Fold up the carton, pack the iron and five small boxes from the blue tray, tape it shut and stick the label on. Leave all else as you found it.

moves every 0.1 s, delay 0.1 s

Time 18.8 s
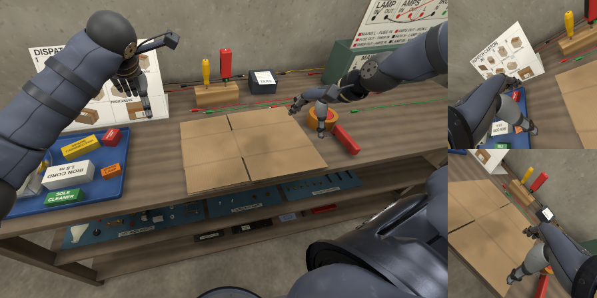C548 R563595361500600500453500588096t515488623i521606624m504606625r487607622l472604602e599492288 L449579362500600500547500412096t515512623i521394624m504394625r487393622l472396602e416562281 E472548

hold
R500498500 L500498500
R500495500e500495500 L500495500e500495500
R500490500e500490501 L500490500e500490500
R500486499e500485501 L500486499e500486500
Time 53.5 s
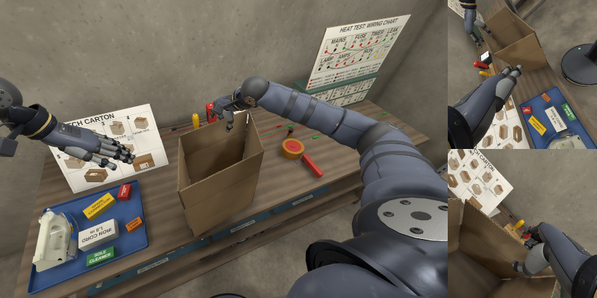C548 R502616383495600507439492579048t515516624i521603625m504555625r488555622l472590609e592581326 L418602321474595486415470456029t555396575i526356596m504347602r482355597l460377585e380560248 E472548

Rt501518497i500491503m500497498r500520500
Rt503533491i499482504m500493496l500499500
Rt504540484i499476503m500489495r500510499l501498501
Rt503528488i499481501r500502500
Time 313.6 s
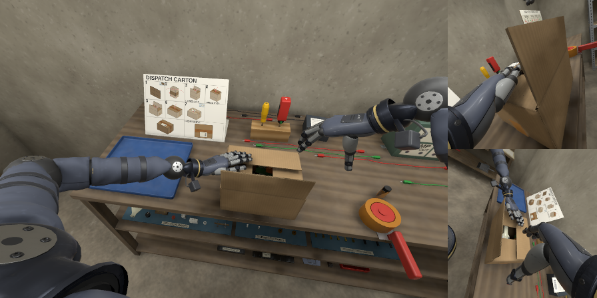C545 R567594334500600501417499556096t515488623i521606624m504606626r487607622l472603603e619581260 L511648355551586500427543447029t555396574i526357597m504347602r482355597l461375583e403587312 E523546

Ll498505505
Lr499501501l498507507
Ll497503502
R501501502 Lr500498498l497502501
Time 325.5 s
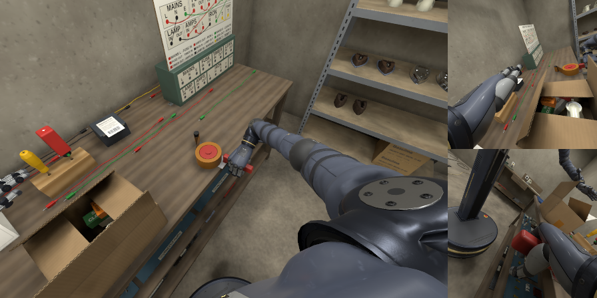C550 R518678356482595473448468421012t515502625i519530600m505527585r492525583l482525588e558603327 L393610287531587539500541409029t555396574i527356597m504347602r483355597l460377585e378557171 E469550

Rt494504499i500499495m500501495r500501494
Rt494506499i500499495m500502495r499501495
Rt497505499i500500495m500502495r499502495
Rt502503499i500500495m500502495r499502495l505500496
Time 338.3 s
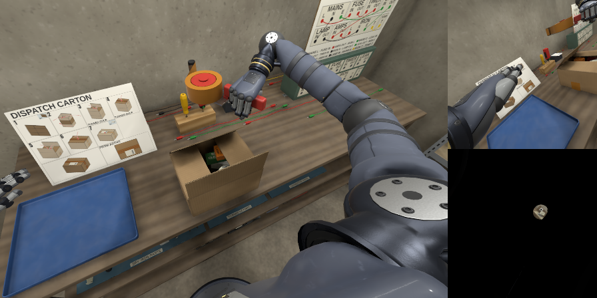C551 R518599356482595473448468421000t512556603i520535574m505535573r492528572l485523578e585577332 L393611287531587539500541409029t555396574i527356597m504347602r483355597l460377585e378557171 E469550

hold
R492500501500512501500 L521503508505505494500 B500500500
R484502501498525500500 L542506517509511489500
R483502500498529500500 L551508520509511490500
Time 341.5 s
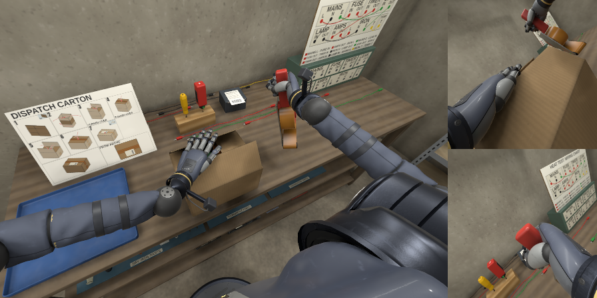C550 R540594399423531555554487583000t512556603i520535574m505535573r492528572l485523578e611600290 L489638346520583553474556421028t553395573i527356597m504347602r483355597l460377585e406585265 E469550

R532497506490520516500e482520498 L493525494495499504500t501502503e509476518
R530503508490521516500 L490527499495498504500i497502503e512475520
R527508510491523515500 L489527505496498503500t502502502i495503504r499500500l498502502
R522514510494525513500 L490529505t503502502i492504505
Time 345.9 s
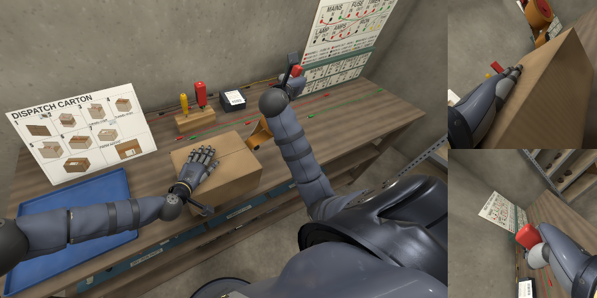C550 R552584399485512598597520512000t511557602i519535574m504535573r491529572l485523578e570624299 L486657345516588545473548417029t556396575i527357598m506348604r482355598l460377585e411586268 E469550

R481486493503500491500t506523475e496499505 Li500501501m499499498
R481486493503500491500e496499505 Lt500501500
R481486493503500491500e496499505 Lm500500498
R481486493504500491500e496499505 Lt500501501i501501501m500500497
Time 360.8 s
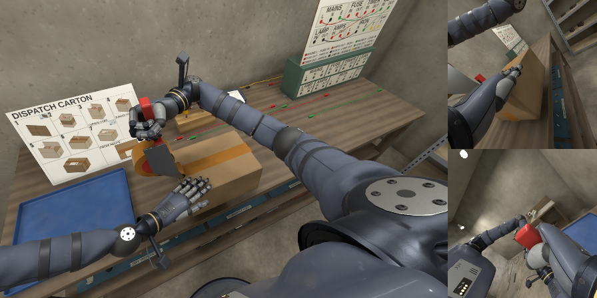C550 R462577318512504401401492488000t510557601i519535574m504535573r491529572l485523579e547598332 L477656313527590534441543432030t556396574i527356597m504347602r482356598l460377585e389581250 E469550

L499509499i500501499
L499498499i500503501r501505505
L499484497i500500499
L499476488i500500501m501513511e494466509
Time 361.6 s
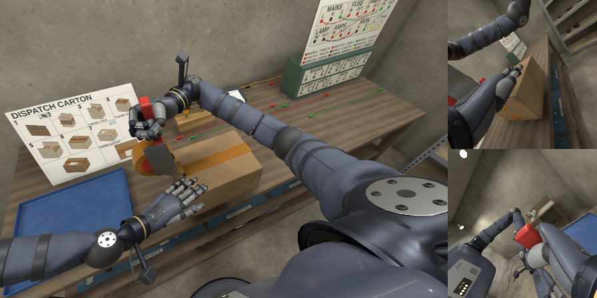C550 R462577318512504401401492488000t510557601i519535574m505535573r491529572l485523578e547597332 L473637302525591533437541434025t556396574i527357597m505355610r482357599l460377585e382561246 E469550

R500503500 L471452496507508502500
R505503502 L469451500508509503500
R510503505 L469451501508508503500
R513503506 L469451501508508503500
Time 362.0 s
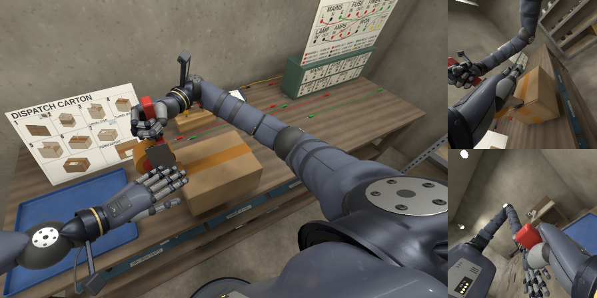C550 R463577319512504401401492488000t510557601i519535574m505535573r491529572l485523578e548597332 L462618301526588540429545446029t556396574i527357597m505347603r482356597l460377585e375549233 E469550

R511501505499500500500 L469451501509508503500
R496485499501500495500e499490507 L469452501509508502500e491511450
R479467490504500492500e487478513 L467453501508508502500e496517457
R475467478511499496500e483476512 L463455498507505503500
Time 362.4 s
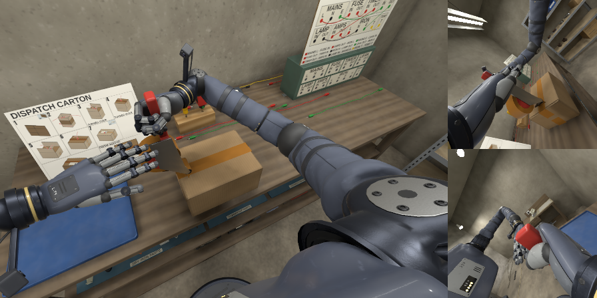C551 R462570318512506401401499488000t510557601i519535574m504535573r491529572l485523578e547592334 L446593301528583549421549463029t556396574i527357597m505347603r482356597l460377585e370547206 E469550

R481483469518499502500e488483508 L461458495508502502500
R494504468522499510500e500496502 L458465491507496502500
R506522470523499516500e512507497 L455474487506490502500
R512530473523498517500 L453483483505484501500
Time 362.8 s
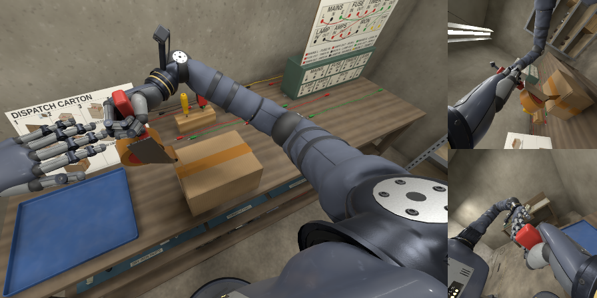C550 R458570307512532406401494485000t510557601i519535574m504535573r491529572l485523578e546589336 L430579299524578558420549465029t556396574i527357597m505347603r482356597l460377585e372548194 E469550

R513532476524498517500 L452492481503479500500
R514532481525498517500 L451496479502477499500
R517532487525498516500 L451498477502477498500
R521532495526498515500 L453498477501477497500
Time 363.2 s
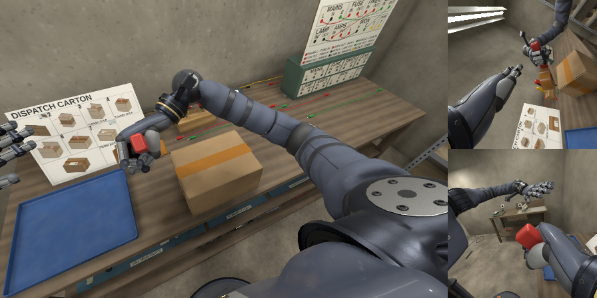C550 R465588298501568426407474475000t510557601i519535574m504535573r491529572l485523579e558596332 L404575289502575566438553442029t556396574i527357597m505347603r482356597l460377585e380553166 E469550

R524532502527499515500 L456498477501477496500
R527532509527499515500 L457498476500478494500
R529532515527499514500 L457497474500478493500
R530532518527500513500e550493484 L457498473500478492500e521502475
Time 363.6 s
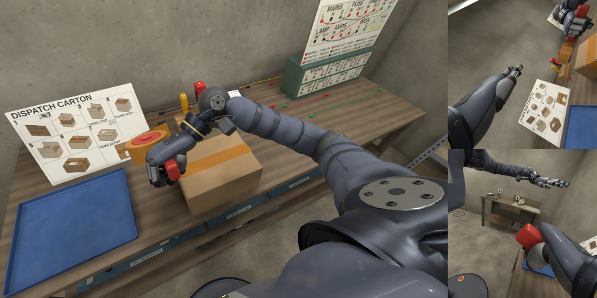C550 R473602301487587453413467463000t510557601i519535574m504535573r491529572l485523579e570597329 L386574280488575565462557427029t556396574i527357597m505347603r482356597l460377585e388555154 E469550

R529530518527500512500e550489482 L458498473499479492500e519499479
R519519511518499508500 L458497473500479492500e517492482
L458498473500478491500e516489485
R500500501503500501500 L457499474499478491500
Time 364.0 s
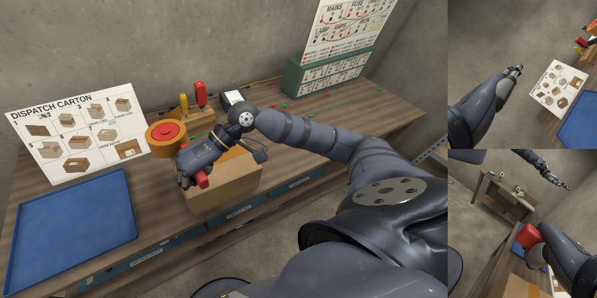C550 R483613308474594480418467453000t510557601i519535574m505535573r491529572l485523579e589594322 L364573266476578558500560420029t556396574i527357597m505347603r482356597l460377585e398552143 E469550

L456499474499478491500
L457498474500478491500
L459496473500478492500e505498496
R501498499 L459497473500479492500e502504498
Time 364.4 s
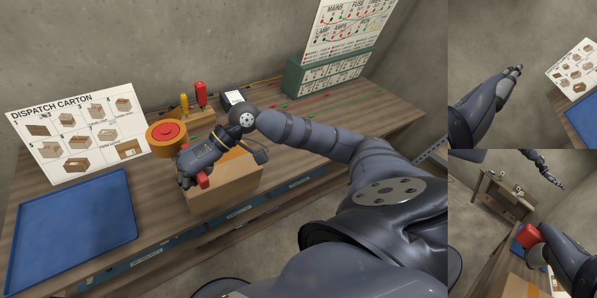C550 R483613308474595480418468453000t510557601i519535574m505535573r491529572l485523579e590594321 L347573256470582549530557424029t556396574i527357597m505347603r482356597l460377585e401548141 E469550

L459497475500479492500e498506501
L473499484500486495500
L491500494500495498500
hold
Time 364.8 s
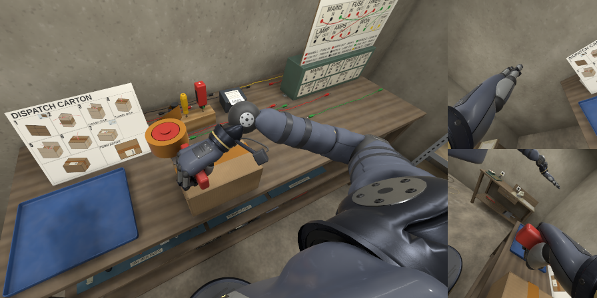C550 R483613308474595480418468453000t510557601i519535574m505535573r491529572l485523579e590594322 L333572247467585542553553434029t556396574i527357597m505347603r482356597l460377585e401549141 E469550

hold
hold
L500500500
R499498499
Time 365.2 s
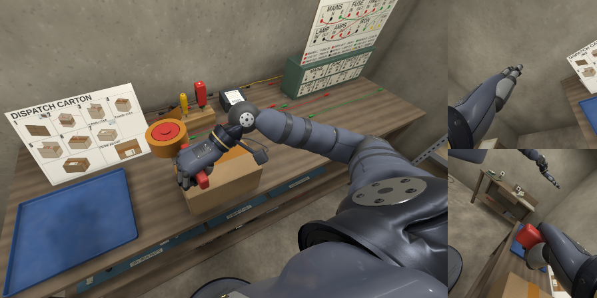C550 R483613308474595480418468453000t510557601i519535574m505535573r491529572l485523579e589594322 L333572247467585542553553434029t556396574i527357597m505347603r482356597l460377585e401550141 E469550

R499498499
R500498499 L500500499
hold
hold
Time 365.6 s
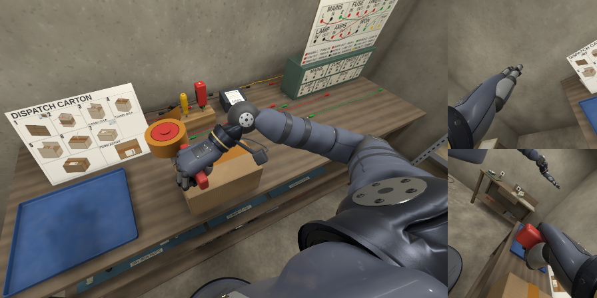C550 R483613308474595480418468453000t510557601i519535574m505535573r491529572l485523579e589594322 L333572247467585542553553434029t556396574i527357597m505347603r482356597l460377585e401550141 E469550

R500483500 L500500500
R500470500
R500478499
hold
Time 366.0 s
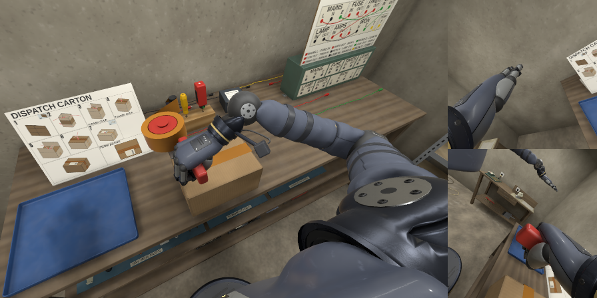C550 R482605308474595480418468453000t510557601i519535574m505535573r491529572l485523579e588592324 L333572247467585542553553434029t556396574i527357597m505347603r482356597l460377585e401550141 E469550

R501498500
hold
hold
B494500494
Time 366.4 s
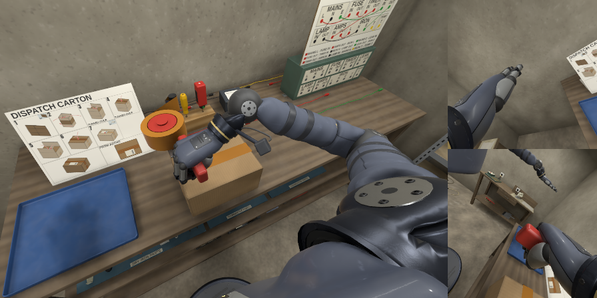C550 R483605308474595480418468453000t510557601i519535574m505535573r491529572l485523579e588592324 L333572247467585542553553434029t556396574i527357597m505347603r482356597l460377585e401550141 E469550

B484500485
B472501474
L504497496 B462501464
B453502457
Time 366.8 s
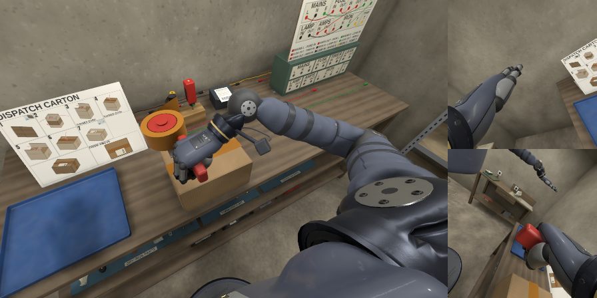C551 R483605307475595480418468453000t510557601i519535574m505535573r491529572l485523579e586592326 L333572247467585541553553434029t556396574i527357597m505347603r482356597l460377585e402549140 E469550

R503498498502501502500 B446502450
L501500499 B440503445
B437503442
B436504441
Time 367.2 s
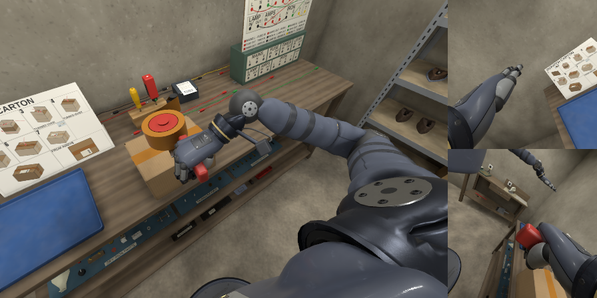C551 R483605308474594480418467454000t510557601i519535574m505535573r491529572l485523579e584592328 L333572247467585542553553434029t556396574i527357597m505347603r482356597l460377585e401550141 E469550

L500499498 B437504441
B439503445
B444503451
B451502456
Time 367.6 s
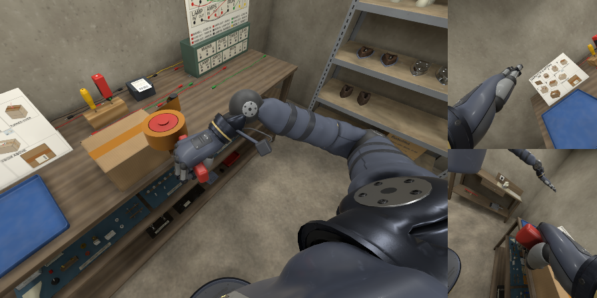C550 R483605308473594480418467454000t510557601i519535574m505535573r491529572l485523579e588592324 L333572247467585542553553434029t556396574i527357597m505347603r482356597l460377585e400550141 E469550

B460502464
R498499501 L498501501 B470501473
B480501483
R497500502 L497502500 B492501493
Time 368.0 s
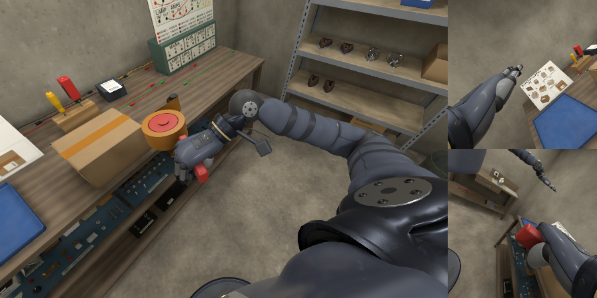C550 R483605308473594481418467454000t510557601i519535574m505535573r491529572l485523579e587592326 L333571247467584542553553434029t556396574i527357597m505347603r482356597l460377585e400550142 E469550

B503500496
B512500491
B521500483
R500499503 B530500476
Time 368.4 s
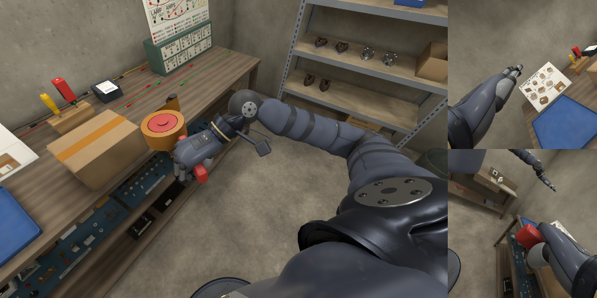C550 R482605308473594481418467454000t510557601i519535574m505535573r491529572l485523579e588592324 L333572247467584542553554434029t556396574i527357597m505347603r482356597l460377585e402550140 E469550

L501500504 B538499469
L500500504 B545499463
B551498461
L499500502499500500500 B556498457
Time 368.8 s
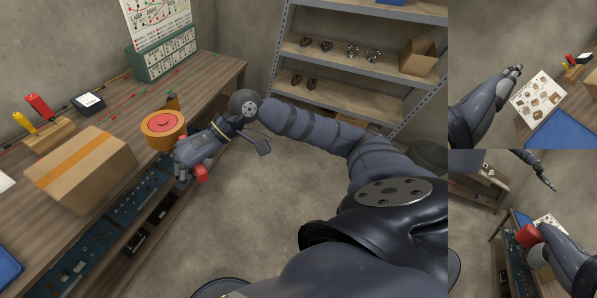C550 R482605308473594481418467454000t510557601i519535574m505535573r491529572l485523579e588592324 L333572247467585542553553434029t556396574i527357597m505347603r482356597l460377585e401550141 E469550

R501499501 B561497454
B565497452
L501500502 B567497451
B568497450
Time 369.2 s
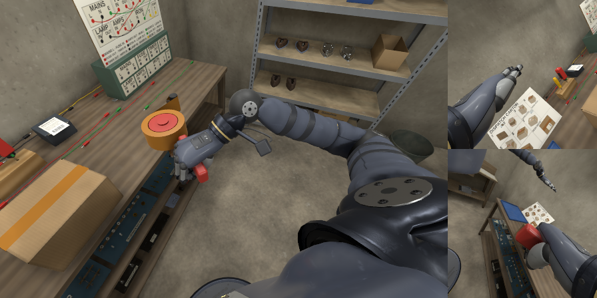C550 R483605308474594481418467454000t510557601i519535574m505535573r491529572l485523579e589592322 L333572247467585541553553434029t556396574i527357597m505347603r482356597l460377585e404549136 E469550

B569497450
B567497451
B564497453
B561497456
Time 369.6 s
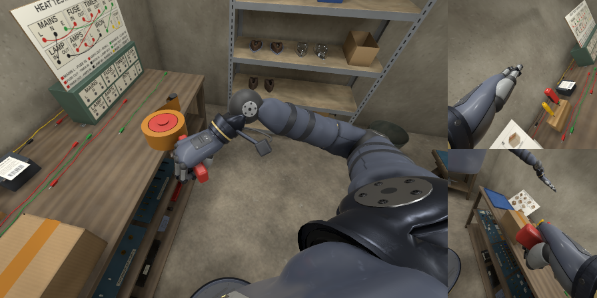C551 R483605308474594480418467454000t510557601i519535574m505535573r491529572l485523579e589592322 L333572247467585541553553434029t556396574i527357597m505347603r482356597l460377585e404549136 E469550

B556497460
B550498464
B544498470
B536499475
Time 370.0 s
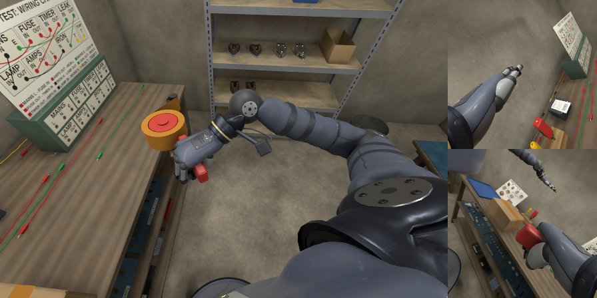C551 R483605308474594480418467454000t510557601i519535574m505535573r491529572l485523579e589592322 L333572247467585541553552434029t556396574i527357597m505347603r482356597l460377585e403549137 E469550

R501498498 B528499481
L502498495 B520499486
B511499492
B503499501
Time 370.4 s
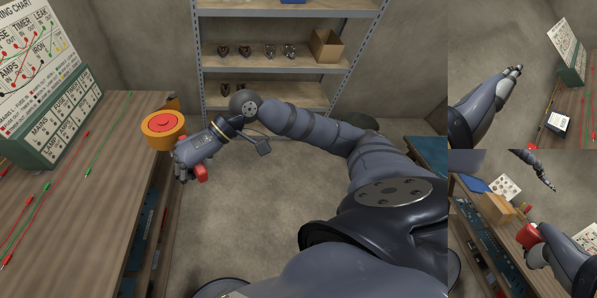C551 R483605308474594480418467454000t510557601i519535574m505535573r491529572l485523579e589592323 L333572247467585541553552434029t556396574i527357597m505347603r482356597l460377585e402549139 E469550

B500499510
B499499520
R499498499502499501500 L499500498 B499499532
L499501499 B500499542
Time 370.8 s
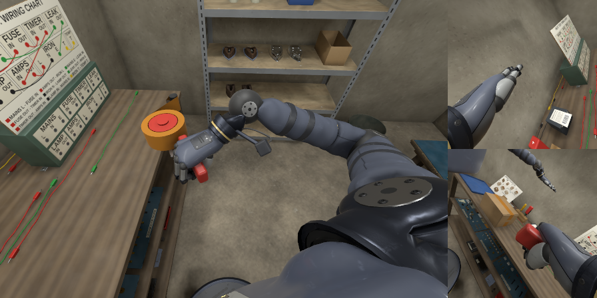C550 R482605308473594480418467454000t510557601i519535574m505535573r491529572l485523579e589592323 L333572247467585541553553434029t556396574i527357597m505347603r482356597l460377585e399549143 E469550

R499499500 B500499551
R500499499502500500500 L500500498 B500499560
B500499566
R500498499 B500499571
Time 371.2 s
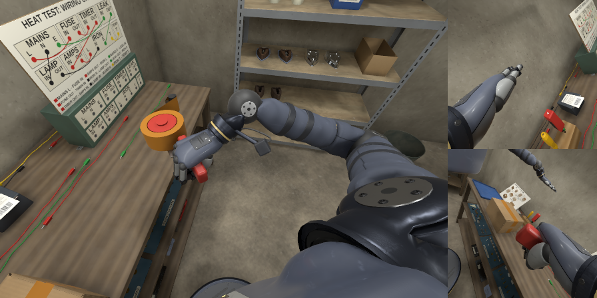C551 R482605307474594480418467453000t510557601i519535574m505535573r491529572l485523579e591592322 L333572246467585541553553434029t556396574i527357597m505347603r482356597l460377585e399549143 E469550

L500500499 B500499574
B501499576
B501499576
B500499575
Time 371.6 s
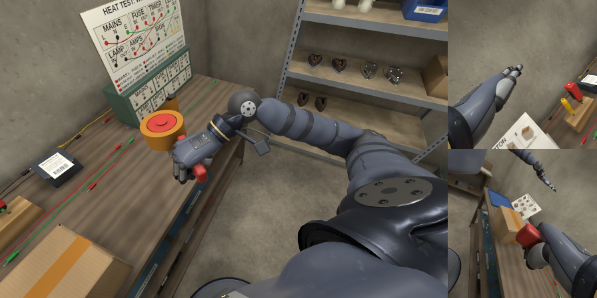C550 R482605308474594480418467453000t510557601i519535574m505535573r491529572l485523579e591592322 L333572246467585541553553434029t556396574i527357597m505347603r482356597l460377585e399549144 E469550

B500499571
B501499565
B501499559
B501499552
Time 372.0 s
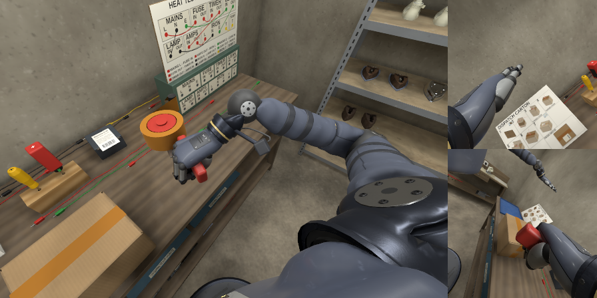C550 R482605308474594480418467453000t510557601i519535574m505535573r491529572l485523579e590592323 L333572246467585541553553434029t556396574i527357597m505347603r482356597l460377585e400549143 E469550

B501499542
L501499501 B500499531
B500499520
R502498500 B501499508
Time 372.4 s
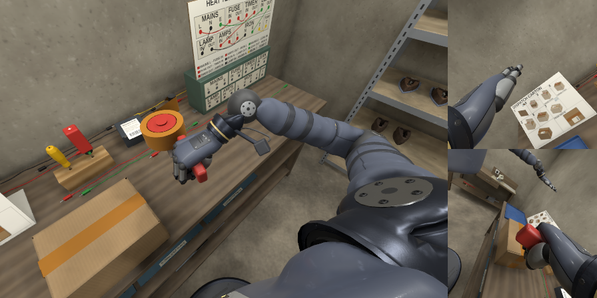C550 R482605308474594480418467453000t510557601i519535574m505535573r491529572l485523579e589592324 L333572246467585541553553434029t556396574i527357597m505347603r482356597l460377585e401549142 E469550

L501500502
hold
hold
hold
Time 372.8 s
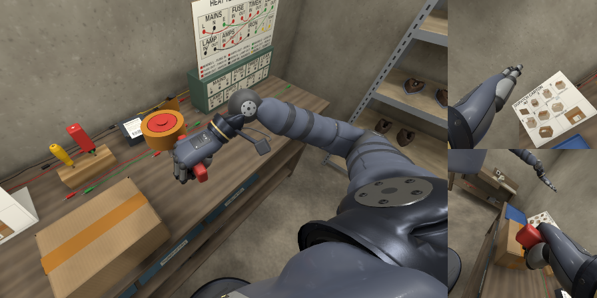C551 R482605308474594480418467453000t510557601i519535574m505535573r491529572l485523579e588592324 L333572247467585541553553434029t556396574i527357597m505347603r482356597l460377585e401549141 E469550

hold
R515518507503497501500 B500500500
R529537516503495502500
R534544518503494502500
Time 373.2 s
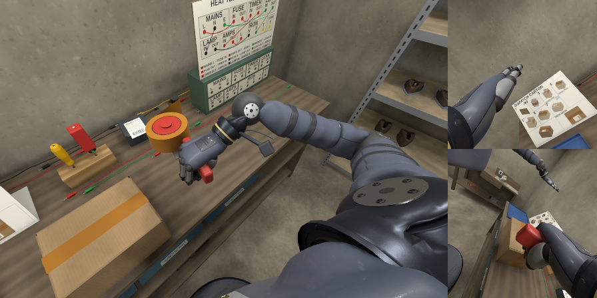C550 R487611310474595480419468450000t510557601i519535574m505535573r491529572l485523579e591592323 L333572247467585541553553434029t556396574i527357597m505347603r482356597l460377585e401549141 E469550

R534543518503494502500
R533543517503493502500
R532543517504493502500
R532543517504493501500
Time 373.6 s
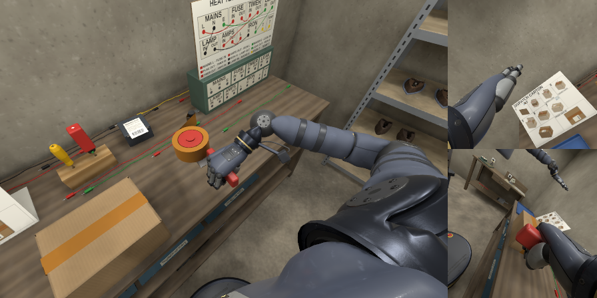C550 R501631318474594479425467442000t510557601i519535574m505535573r491529572l485523579e601591314 L333572247467585541553553434029t556396574i527357597m505347603r482356597l460377585e401549141 E469550

R533543518504494501500
R534543518504494502500
R533543518503493502500
R531542517503493501500
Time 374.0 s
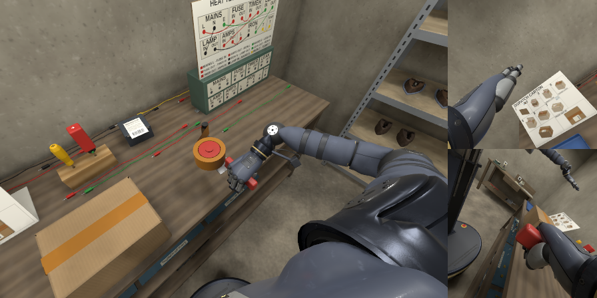C550 R516650326474594480432467435000t510557601i519535574m505535573r491529572l485523579e604593310 L333572247467585541553553434029t556396574i527357597m505347603r482356597l460377585e401549141 E469550

R529542516504494501500
R522542512504496501500
R514541507503497501500e485516501
R507538503e483517502
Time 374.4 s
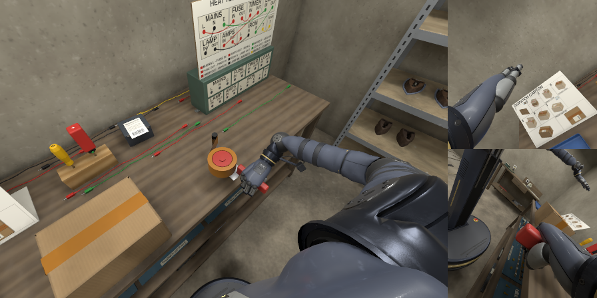C550 R528672332475594479438468429000t510557601i519535574m505535573r491529572l485523579e598601308 L333572247467585541553553434029t556396574i527357597m505347603r482356597l460377585e401549141 E469550

R502533502e484515502
R500524500
R499514500
R500506499
